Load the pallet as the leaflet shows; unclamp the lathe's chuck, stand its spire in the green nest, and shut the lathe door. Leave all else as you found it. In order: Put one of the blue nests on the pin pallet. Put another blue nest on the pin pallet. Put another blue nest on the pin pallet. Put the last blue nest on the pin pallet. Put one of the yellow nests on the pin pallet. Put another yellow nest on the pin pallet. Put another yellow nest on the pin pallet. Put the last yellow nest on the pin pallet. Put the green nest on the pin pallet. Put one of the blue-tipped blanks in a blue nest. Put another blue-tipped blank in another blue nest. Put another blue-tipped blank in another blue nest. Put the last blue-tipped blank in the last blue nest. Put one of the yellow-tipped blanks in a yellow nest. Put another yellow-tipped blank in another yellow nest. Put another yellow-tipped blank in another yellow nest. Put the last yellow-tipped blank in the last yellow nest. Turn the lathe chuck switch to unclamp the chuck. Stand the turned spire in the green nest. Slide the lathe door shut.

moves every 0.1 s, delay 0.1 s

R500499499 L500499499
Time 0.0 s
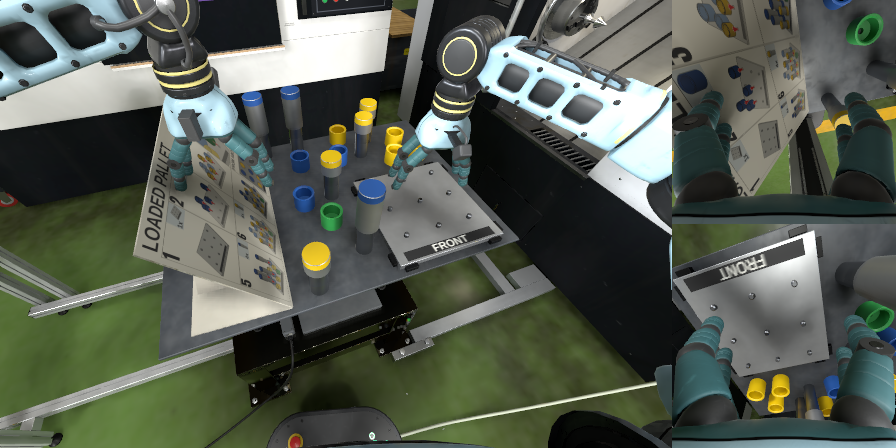C550 R547587356500600500400500493112t519434631i519566631m481566631r481434631e598542300 L458569336500600500600500508112t519566631i519434631m481434631r481566631e403526284 E496551

R500498499 L500498499
R500493499e499494501 L500493499e501494501
R500486499e499487501 L500486499e501487501
R500478499e499479501 L500478498e501479501
R500471498e498474501 L500472498e501474501
R500466498e498470501 L500467498e502471501
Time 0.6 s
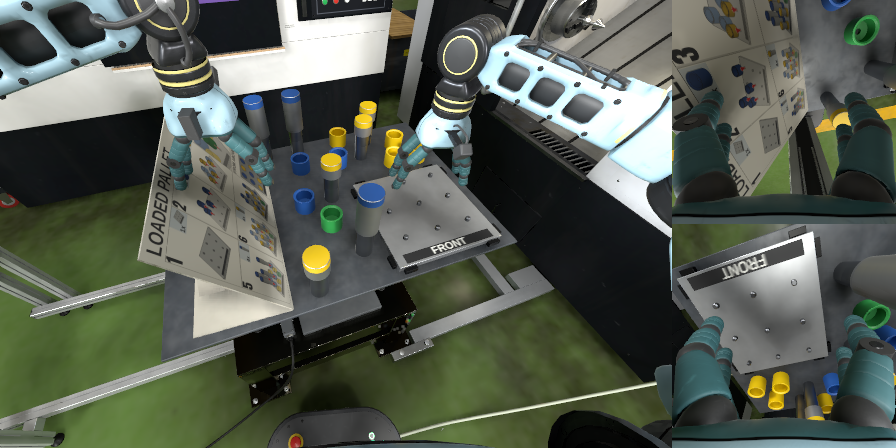C550 R547587356500600500400500493112t519434631i519566631m481566631r481434631e598542300 L458569336500600500600500508112t519566631i519434631m481434631r481566631e403526284 E496551

R499467498e498470501 L500467499e502471501
R499469499e498472501 L500469499e502472501
R500471499e498473501 L500471499e501473501
R500471499e498473501 L499472499e501473501
R500473499e499473501 L499473499e501473501
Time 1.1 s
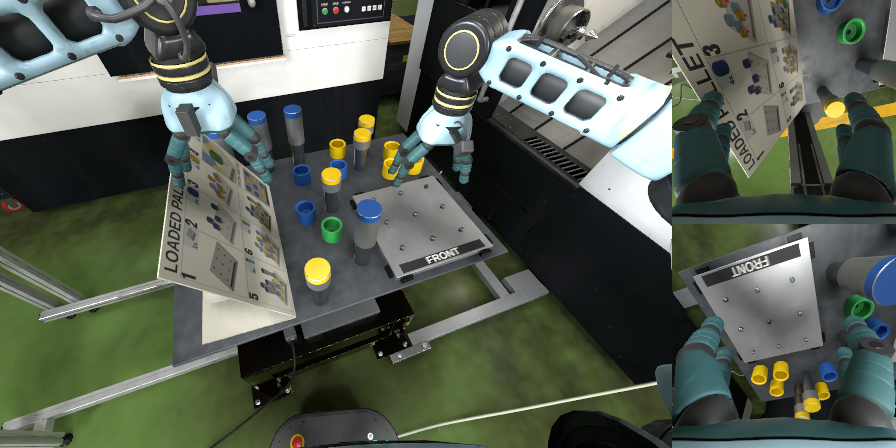C550 R547585356500600500400500493112t519434631i519566631m481566631r481434631e598541300 L458567336500600500600500508112t519566631i519434631m481434631r481566631e403525284 E496551

R500473498e499473501 L499473498e501473501
R500473499e499473501 L500473498e501473501
R500471499e498473501 L500471498e501473501
R500472499e498473501 L500472499e501473501
R500473498e498473501 L500473499e501473501
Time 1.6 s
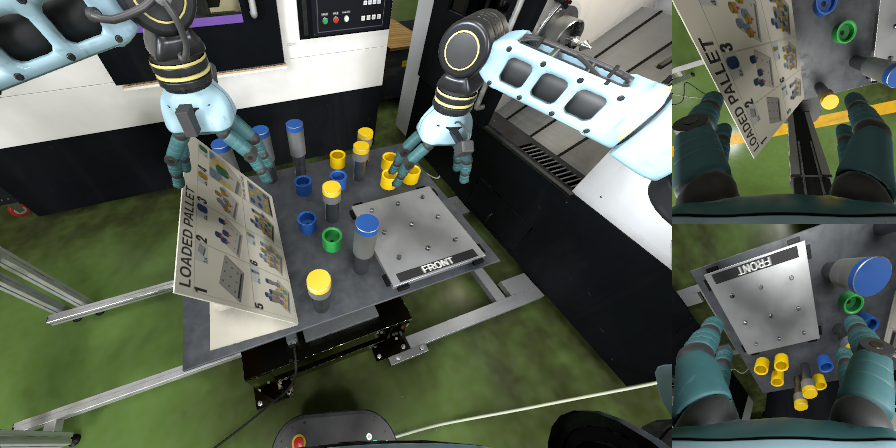C550 R547585356500600500400500493112t519434631i519566631m481566631r481434631e598541300 L458567336500600500600500508112t519566631i519434631m481434631r481566631e403525284 E496551

R500474498e499474501 L500473499e501474501
R500473499e499474501 L500473499e501474501
R499475499e499475501 L500476499e501475501
R499481499e499478501 L500481499e500478501
R500489498
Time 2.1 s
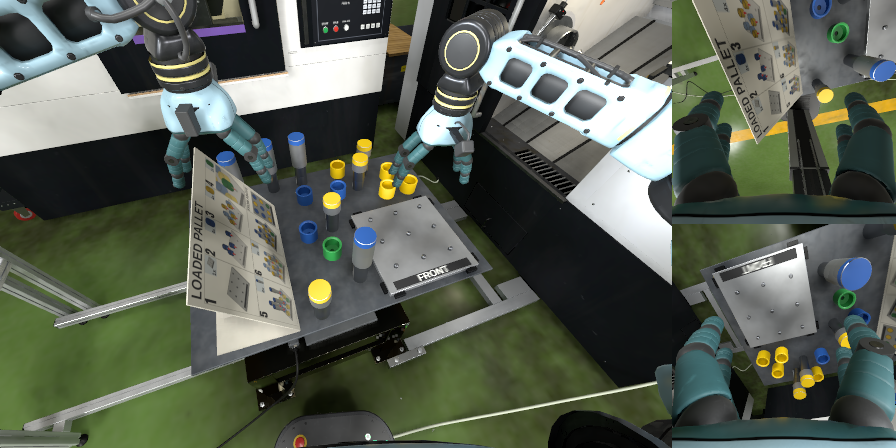C550 R547585356500600500400500493112t519434631i519566631m481566631r481434631e598541300 L458567336500600500600500508112t519566631i519434631m481434631r481566631e403525284 E496551

hold
R500498499
hold
hold
hold
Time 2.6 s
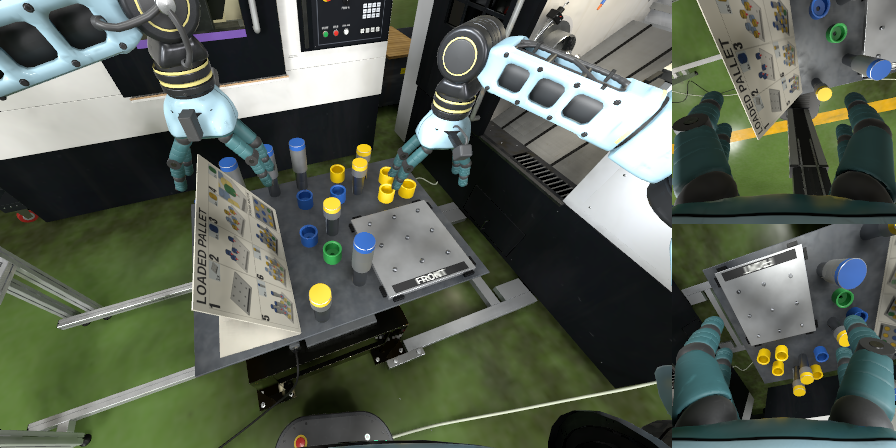C550 R547587356500600500400500493112t519434631i519566631m481566631r481434631e598542300 L458569336500600500600500508112t519566631i519434631m481434631r481566631e403526284 E496551

hold
L500499498 E507499
E529497
E557494
E578492
E578492
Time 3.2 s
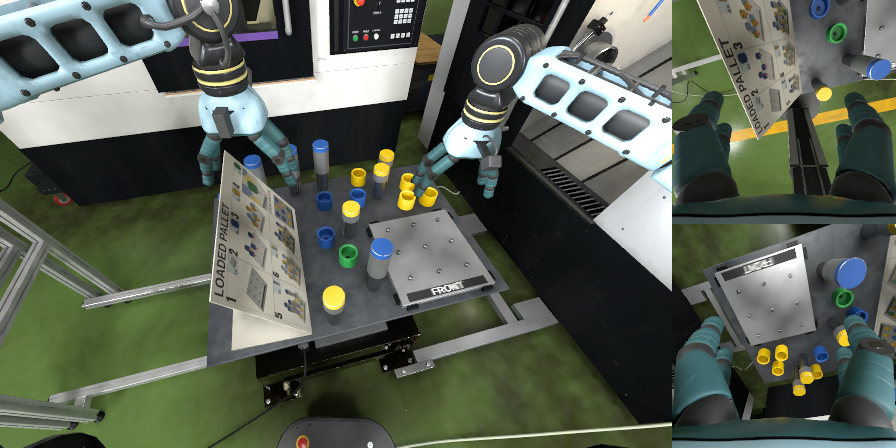C550 R558587351500600500400500502112t519434631i519566631m481566631r481434631e604542290 L467569339500600500600500499112t519566631i519434631m481434631r481566631e408526293 E501550

E556494
hold
hold
hold
hold
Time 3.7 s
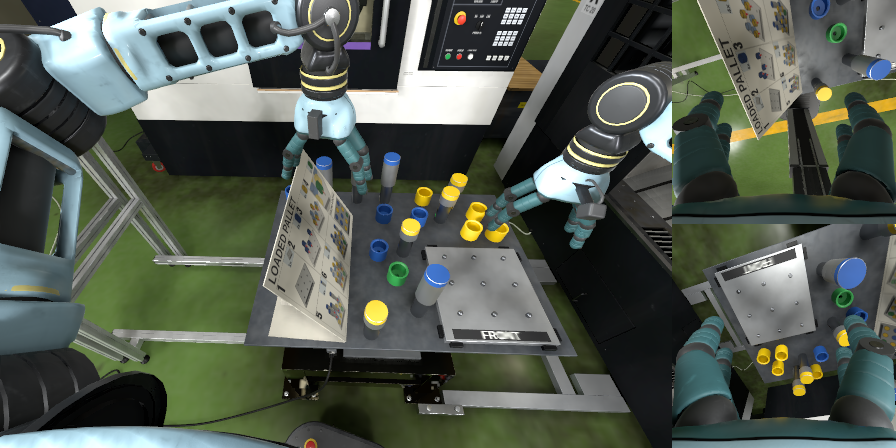C548 R588587331500600500404500529112t519434631i519566631m481566631r481434631e615543260 L498569344500600500596500471112t519566631i519434631m481434631r481566631e428527316 E517549

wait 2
B500500499
B506501491
B516502475
B528503456
B535503443
B539503438
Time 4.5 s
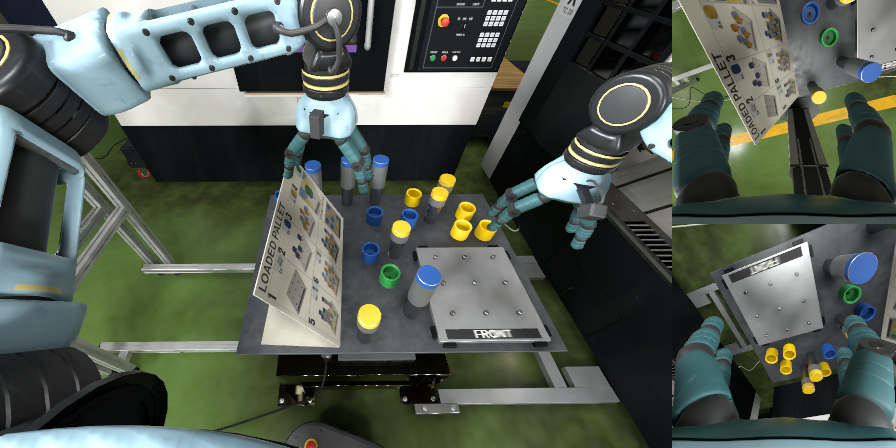C548 R589587332500600500404500529112t519434631i519566631m481566631r481434631e617543261 L498569345500600500596500471112t519566631i519434631m481434631r481566631e431527322 E517549

B537503441
B531503451
B520502468
hold
hold
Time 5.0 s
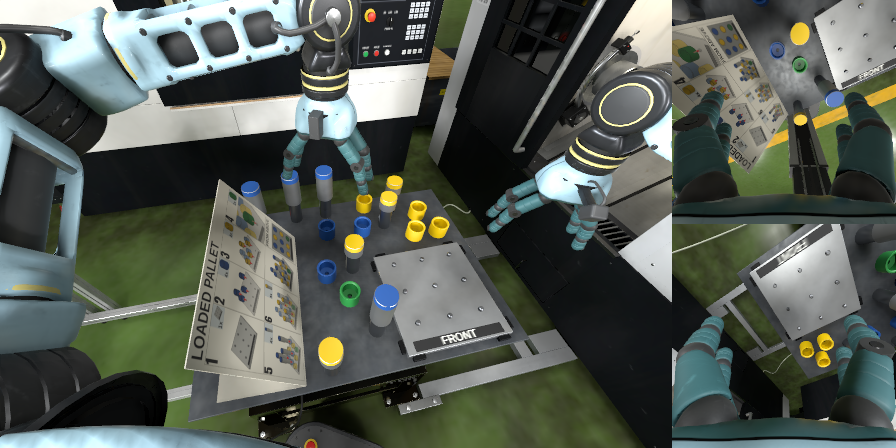C548 R588588330500600500404500529112t519434631i519566631m481566631r481434631e615542257 L498570343499600499596501471112t519566631i519434631m481434631r481566631e426526314 E517549

hold
hold
hold
hold
L500500500
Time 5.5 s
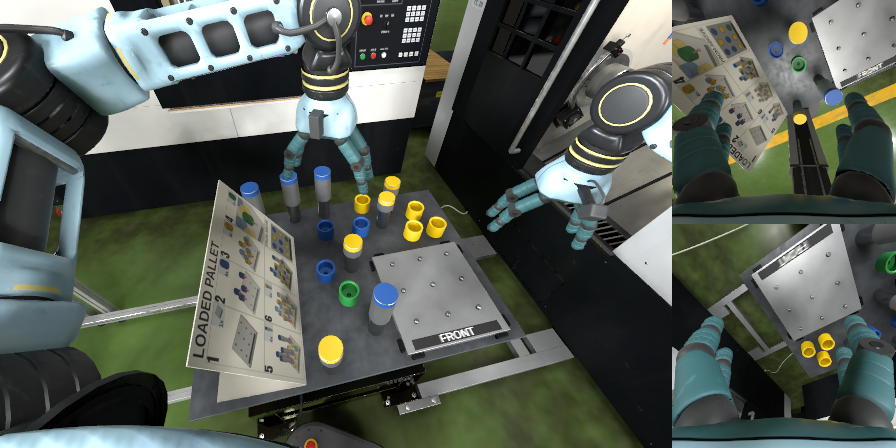C548 R588587331500600500404500529112t519434631i519566631m481566631r481434631e616543260 L498569345500600500596500471112t519566631i519434631m481434631r481566631e428527317 E517549

hold
hold
hold
hold
hold
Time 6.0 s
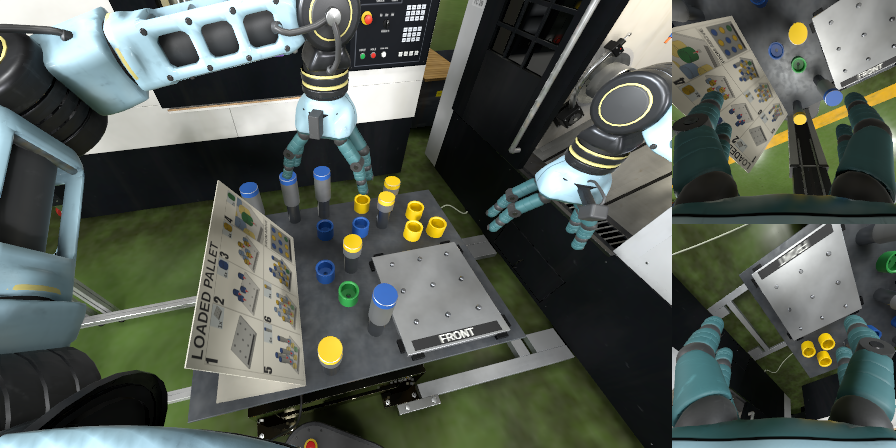C548 R588587331500600500404500529112t519434631i519566631m481566631r481434631e615543260 L498569344500600500596500471112t519566631i519434631m481434631r481566631e428527317 E517549

R498503487t500508500i500492500m500492500r500508500 L499510501501501500500t500492500i500508500m500508500r500492500
R495507473t500512500i500488500m500488500r500512500 L498522501502502499500t500488500i500512500m500512500r500488500
R492515456t500511500i500489500m500489500r500511500 L496539503503504499500t500489500i500512500m500512500r500488500
R490523444t500511499i500489499m500489499r500511499 L496551505503506499500t500489500i500511500m500511500r500489500
R489531438t500511500i500489500m500489500r500511500 L495560507504507499500t500489500i500511500m500511500r500489500
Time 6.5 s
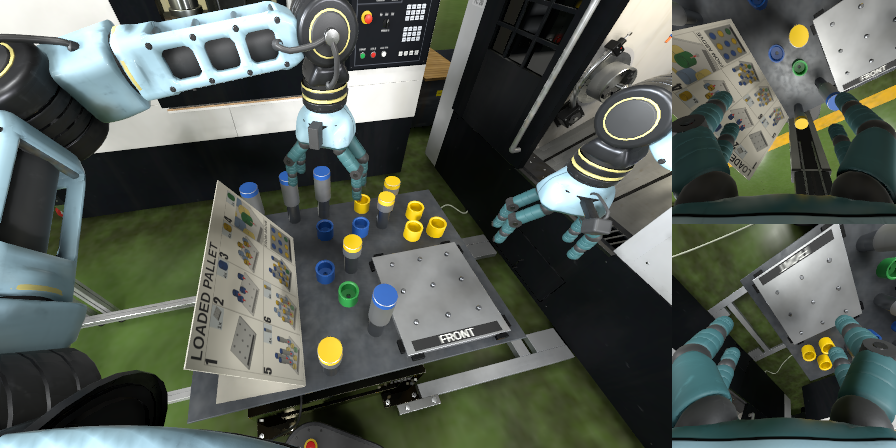C548 R587590324500600500404500529094t519445631i519556632m481556632r481444632e619544254 L498575345500600501595500469095t519555631i519444631m481444631r481556631e426529317 E517549

R489538437t500511500i500489500m500489500r500511500 L495564508504508498500t500489500i500511500m500511500r500489500
R488543439t500503500i500496500m500496500r500504500 L495565508504508498500t500489500i500511500m500511500r500489500
R488547442t500512499i500482499m500482499r500518499e511512461 L495566508504508497500t500498500i500504500m500504500r500496500e493525502
R487550444t500503500i500496500m500496500r500504500 L495566508505508497500t500488499i500518499m500518499r500482499e496524502
R487553446t500504500i500496500m500496500r500504500 L495567508505508497500t500497500i500504500m500504500r500496500e498524502
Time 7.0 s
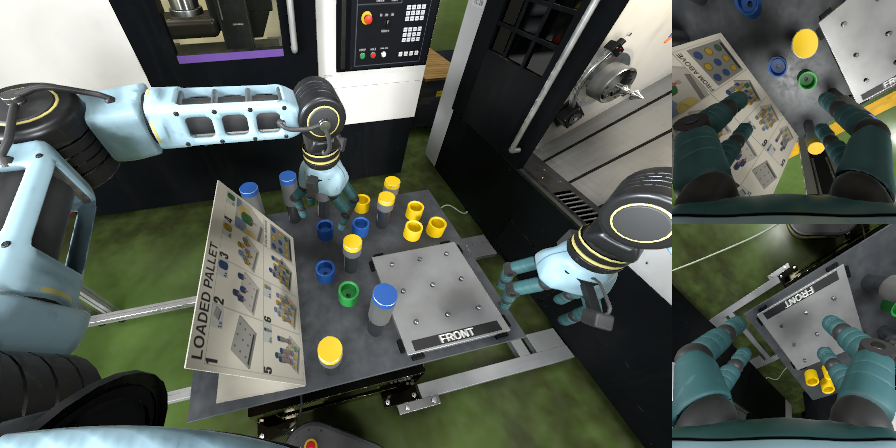C548 R583605301501600501404500529068t519458631i519542631m481542631r481458631e626550237 L496600349502600506591500459066t519540631i519458631m481458631r481542631e423539319 E517549

R487555449t500498500i500503500m500503500r500497500 L495567508505507498500t500485498i500521497m500521497r500479497
R488557452 L495566507504507498500t500503500i500496500m500496500r500504500
R488558454 L495566506504506498500
R488559456 L496564506503506498500
R488560457 L496558504503504498500
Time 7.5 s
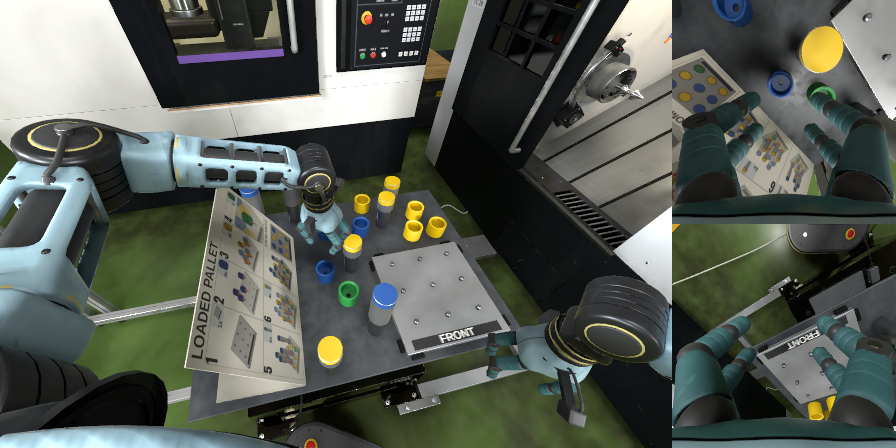C548 R579627281500600500404500529063t519460631i519539631m481539631r481461631e628555225 L495627353506599510587500450052t519535631i519467631m481467631r481533631e424549320 E517549

R488561459 L497550503502503498500
R488562460 L498539501
R488563462 L499529501501501499500
R489563462e495522508 L499518500
R489564463
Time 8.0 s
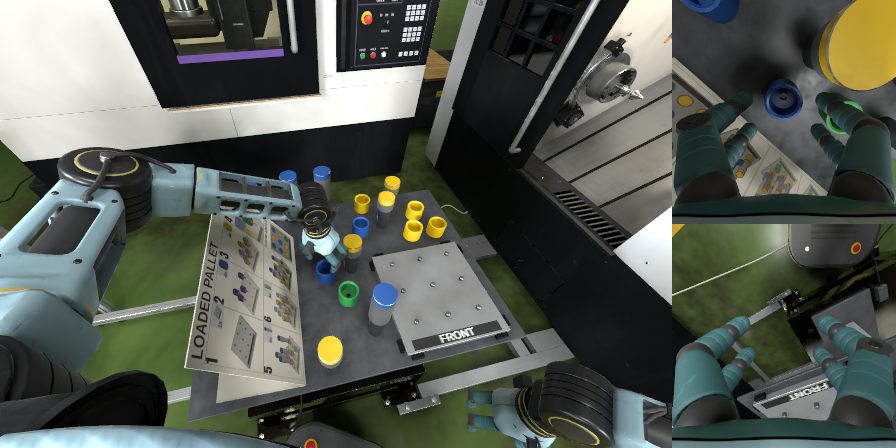C548 R574653265500600500404500529063t519460631i519540631m481540631r481460631e627563222 L494647354508599512585500447059t519538631i519462631m481462631r481538631e426559320 E517549

R489564465
R489565466 L499500499501500500500
R489565467
R489566467
R490566468
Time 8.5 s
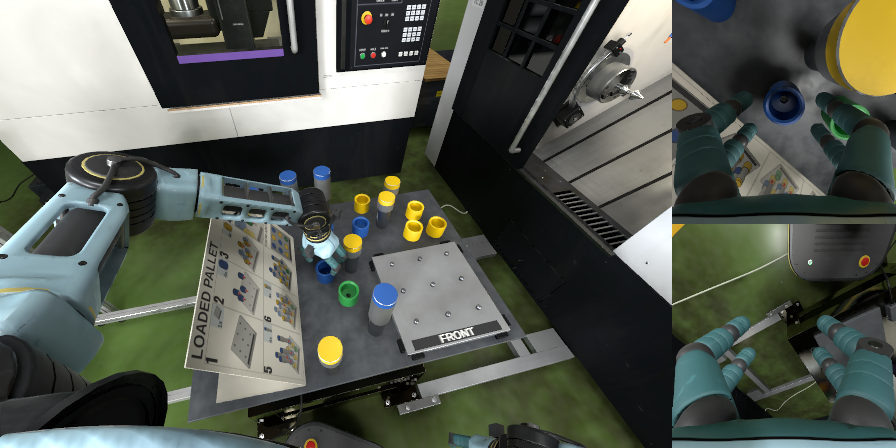C548 R570679252500600500404500529063t519460631i519540631m481540631r481460631e623575227 L494649354508599513585500447059t519538631i519462631m481462631r481538631e427560320 E517549

R490566469
R490566470e471541507
R489567471
R489567472
R490567473
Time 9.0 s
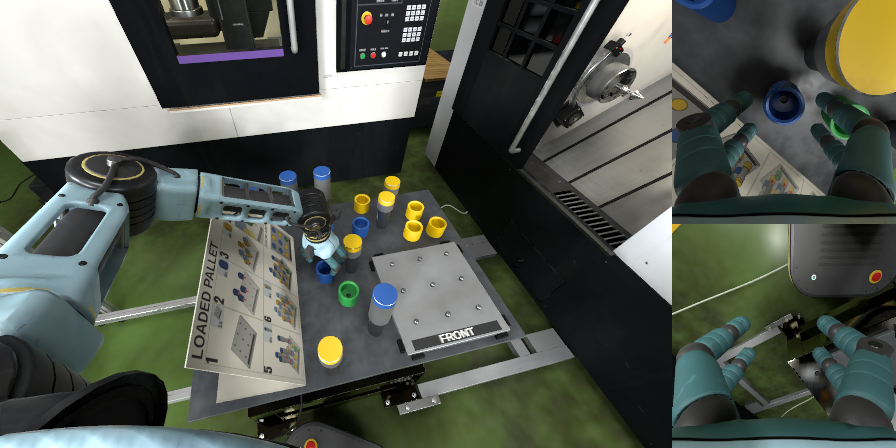C548 R566707240500600500404500529063t519460631i519540631m481540631r481460631e613592230 L494649354508599513585500447059t519538631i519462631m481462631r481538631e427560320 E517549

R490566473
R491566474
R491560476
R493553479
R495541484
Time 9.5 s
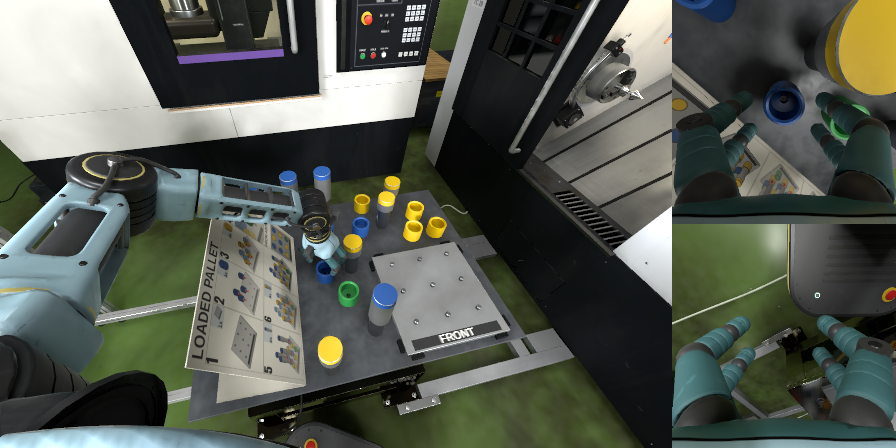C548 R562735229499600500404500529063t519460631i519540631m481540631r481460631e593610227 L494649354508599513585500447059t519538631i519462631m481462631r481538631e427560320 E517549

R496531488
R498518493
R499509496
hold
hold
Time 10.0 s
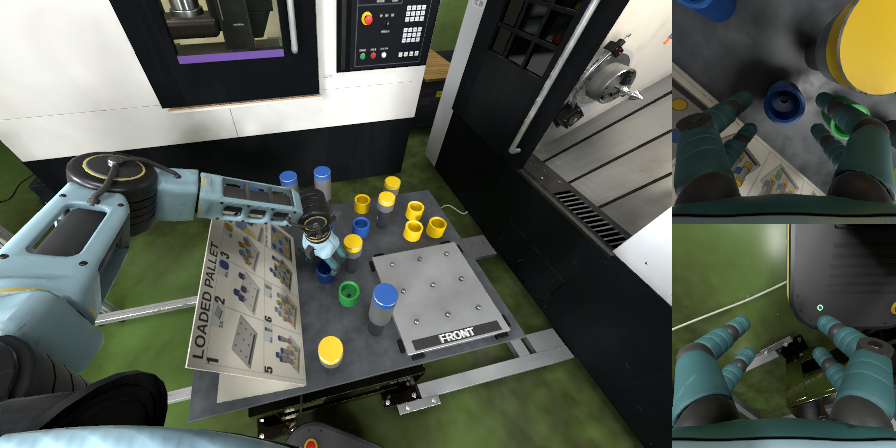C548 R561747225499600500404499529063t519460631i519540631m481540631r481460631e574617224 L494649354508599513585500447059t519538631i519462631m481462631r481538631e427560320 E517549

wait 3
L500499499
hold
L500498498
hold
hold
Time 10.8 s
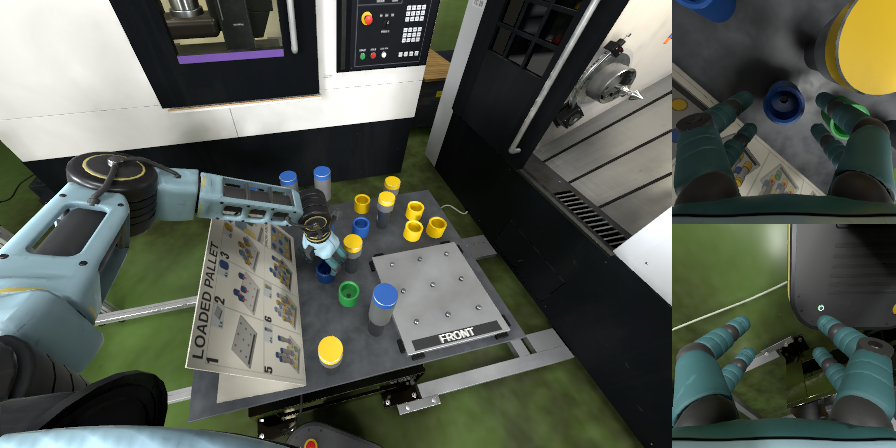C548 R561747224500600500404500529063t519460631i519540631m481540631r481460631e574617224 L494649354508599513585500447059t519538631i519462631m481462631r481538631e427560320 E517549

hold
L500507500
L500515500
L500525500
L500530499
L499530499
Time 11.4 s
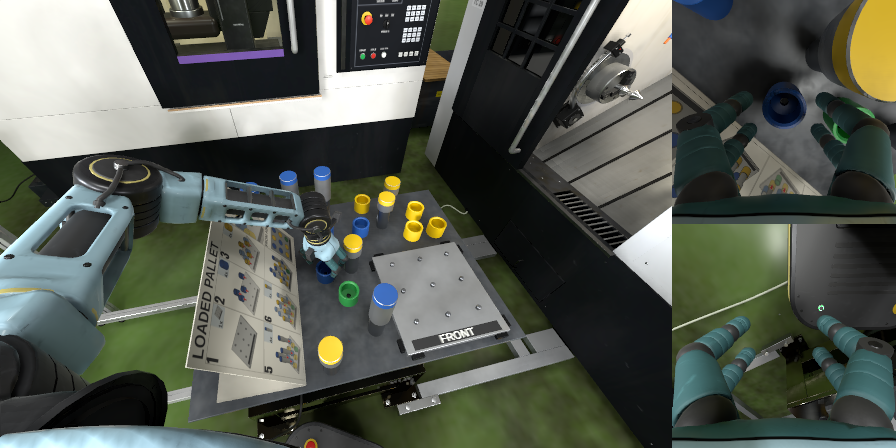C548 R561747225500600500404500529063t519460631i519540631m481540631r481460631e574617224 L494653354508599512585500447059t519538631i519462631m481462631r481538631e428562320 E517549

L499525499
L500515499
hold
L500502499
hold
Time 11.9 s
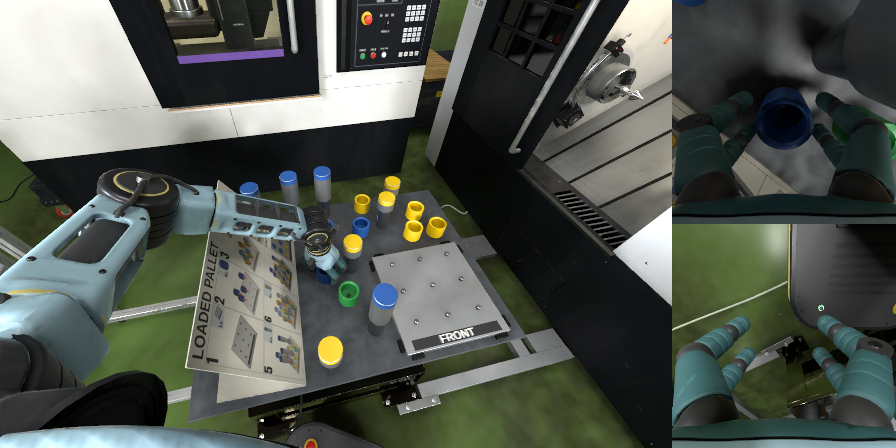C548 R561747224500600500404500529063t519460631i519540631m481540631r481460631e574617224 L494662354508599512584500446059t519538631i519462631m481462631r481538631e431566320 E517549

L499500499
hold
Lt500488500i500512500m500512500r500488500
hold
Lt500488500i500512500m500512500r500488500
Lt500489500i500512500m500512500r500491500
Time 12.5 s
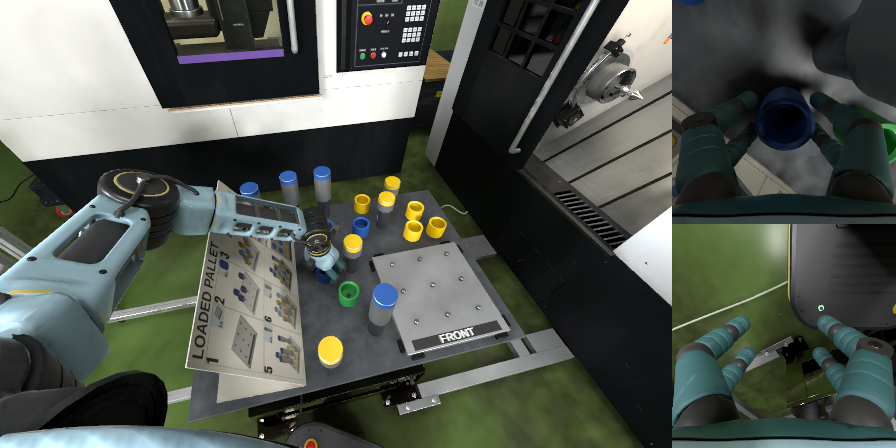C548 R561747224500600500404500529063t519460631i519540631m481540631r481460631e574617224 L494662354508599513584500447049t519532631i519467632m481467632r481533632e431567320 E517549

Lt500496499i500507498m500509498r500491498
Lt500491497i500515495m500517495r500483495
Li500515494m500518493r500483494
Li500514495m500517494
hold
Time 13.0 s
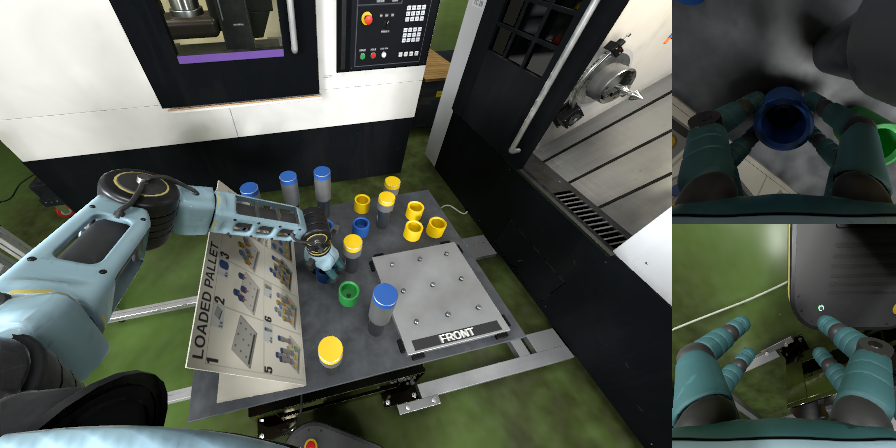C548 R561747224500600500404500529063t519460631i519540631m481540631r481460631e574617224 L494662354508599513584500447035t519525631i519475631m481473631r481528631e431567320 E517549

hold
L500488499m500516496
L500475499
L500457499e488476502
L500444499t500491497i500514496m500518495r500483495e485471501
L500436499t500490497i500517495m500520494r500480494e484468500
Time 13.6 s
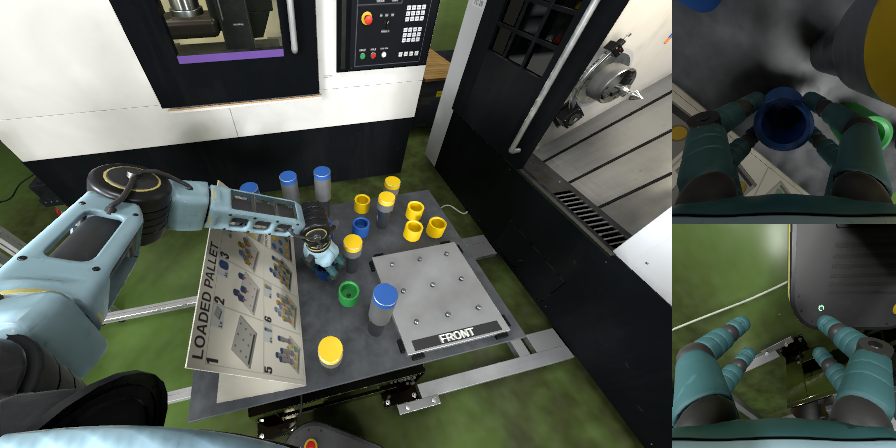C548 R561747224500600500404500529063t519460631i519540631m481540631r481460631e574617224 L494658354508599513585500447035t519525631i519475631m481473631r481527631e429563320 E517549

L501432499t499488496i500519494m500522493r500478493e486470499
L506432497i500520493m500523492r500477492e491469500
L514435495
L531448490m500524492
L546465486
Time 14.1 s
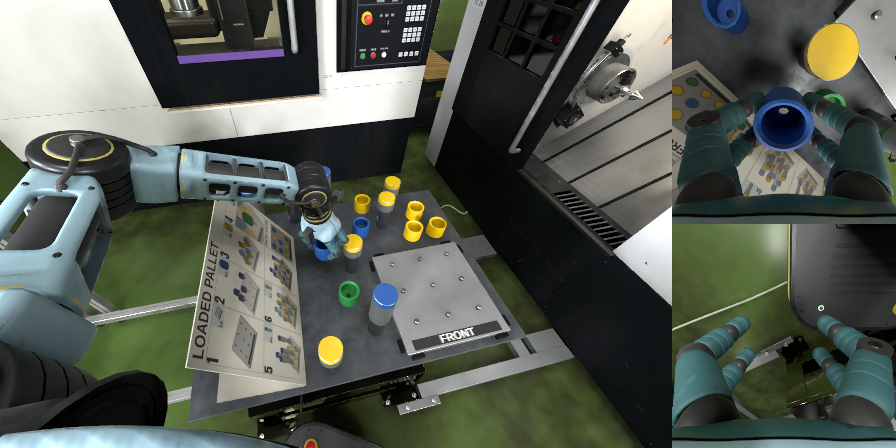C548 R561747224500600500404500529063t519460631i519540631m481540631r481460631e574617224 L495633354508599513585500447033t519525630i519475630m481473631r481527631e424551320 E517549

L558485483499500500500
L563502482
L564514481
L563522481
L560528481
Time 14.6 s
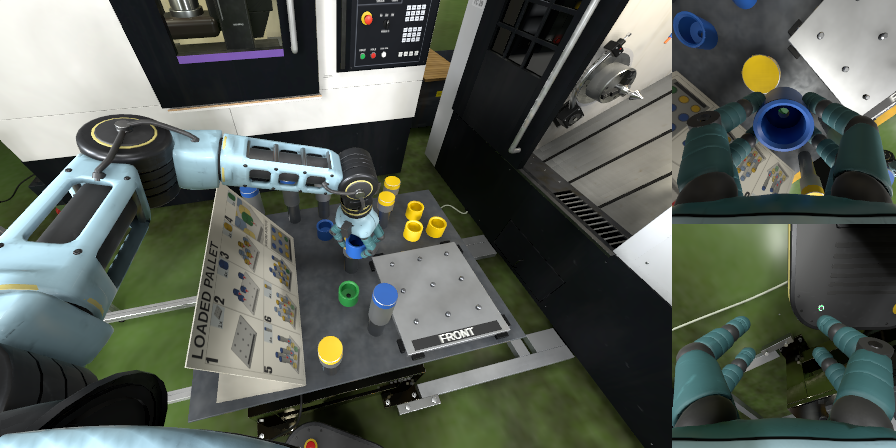C548 R560747224500600500404500529063t519460631i519540631m481540631r481460631e574617224 L516624348508599512585500447033t519525630i519475630m481473631r481527631e441549323 E517549

L558532482500501499500
L554537483
L549541485
L539543487
L528542491
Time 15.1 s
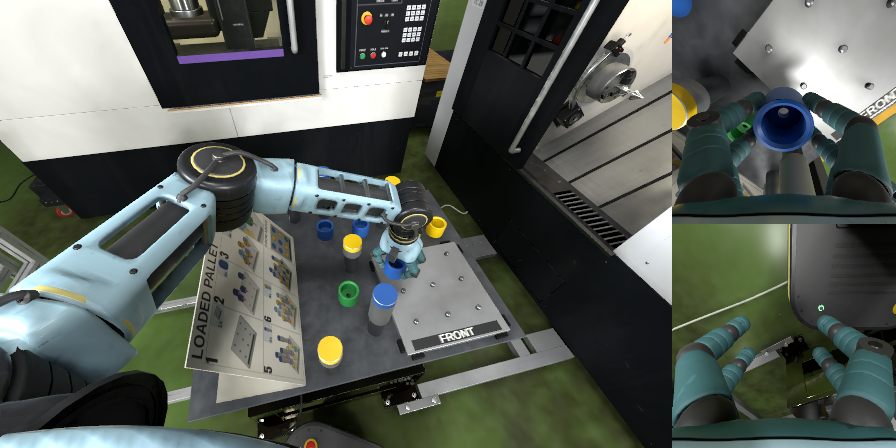C548 R560747224500600500404500529063t519460631i519540631m481540631r481460631e574617224 L540637342507599511584500446033t519525630i519475630m481473631r481527631e464559321 E517549

L516536494501500499500
L507528497
L502517498
hold
hold
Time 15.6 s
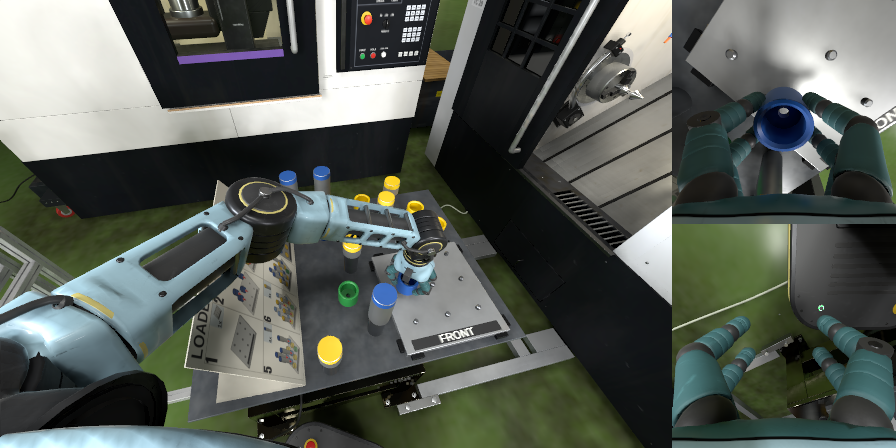C548 R560747224500600500404500529063t519460631i519540631m481540631r481460631e573617224 L547651340508599511584499446033t519525630i519475630m481473631r481527631e474568315 E517549

L498500500
hold
hold
hold
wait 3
L498504500499500501500
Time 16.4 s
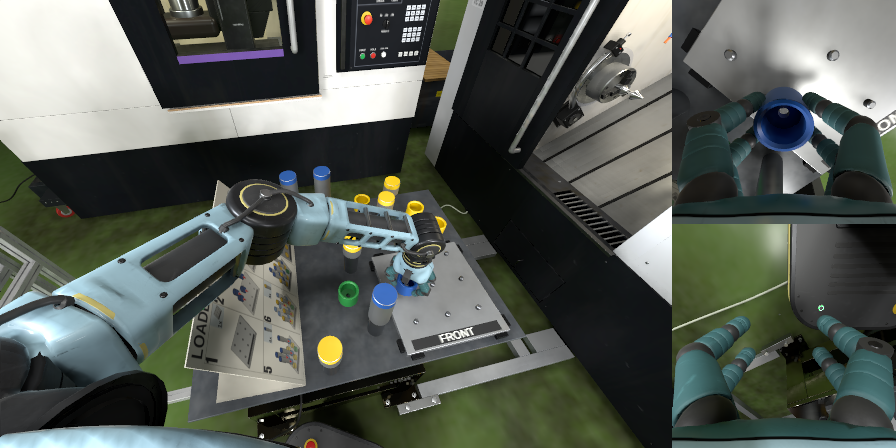C548 R560747224500600500404500529063t519460631i519540631m481540631r481460631e574617224 L547652340508599512584499446033t519525630i519475630m481473631r481527631e474568315 E517549

L498508500
L498512500
L498512500
L499512500
L499512499
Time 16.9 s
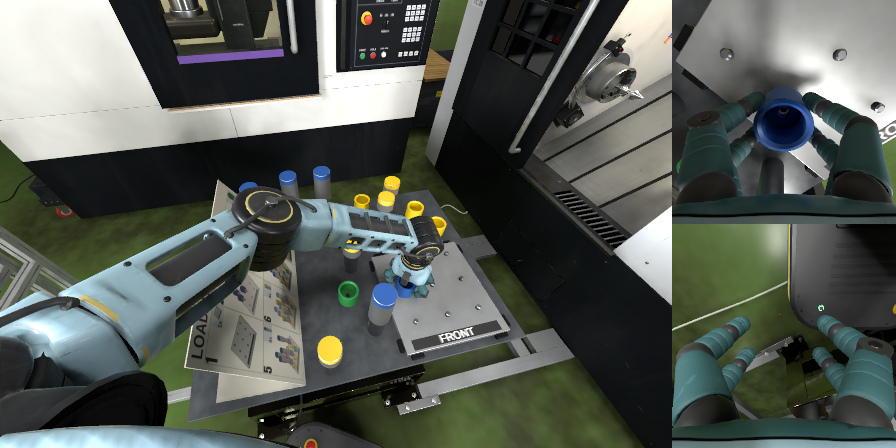C548 R560747224500600500404500529063t519460631i519540631m481540631r481460631e574617224 L547656340507599511584500446033t519525630i519475630m481473631r481527631e476570314 E517549

L499509499
hold
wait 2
L499499500t500491498i500515496m500518495r500483495
L499498500t500497499i500505499m500506499r500494499
Lt500501500i500499500m500499500r500501500
